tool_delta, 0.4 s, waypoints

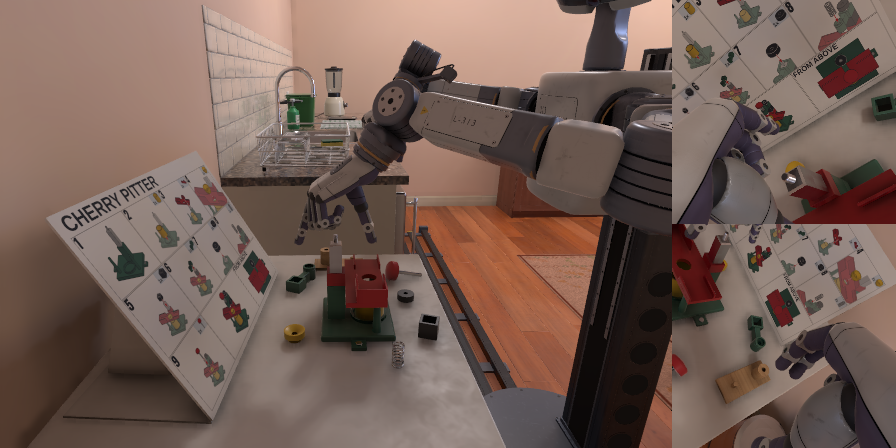R 104 169 910, 0 100 0, -82 0 -57, 62, tips 15 8 125, 24 85 126, 6 86 125, -10 40 66, -21 39 59. L -5 246 641, 2 100 0, 100 -2 0, 71, tips 15 12 123, 15 -106 124, 6 -43 78, -10 -40 66, -21 -39 59. Camera 402, 0 33 94, 100 1 0

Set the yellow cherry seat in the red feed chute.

R500500500500500500499t500499500i500500500m500500500r500500499l499500500 L489485506501494506477t500483502i500513502m500500496r500500499l501500499
